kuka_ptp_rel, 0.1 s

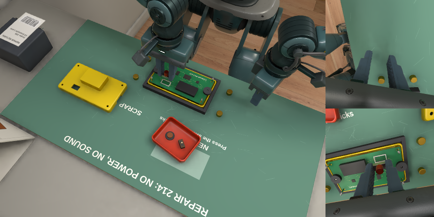R joints 109 21 -111 108 -77 72 -98, 395 -40 78, 0 0 -100, -1 -100 0, 21. L joints 72 57 -75 132 83 -96 147, 334 198 53, 0 0 -100, 96 -28 0, 28. Torso joints 328. Base. Camera 756 134 617, -43 -22 -88, -46 89 0

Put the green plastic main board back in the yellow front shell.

R: PTP_REL {A1 -0.74, A2 -0.16, A3 -0.49, A4 -0.04, A5 -0.86, A6 -0.60, A7 0.24}
R: GRIP(0.3)
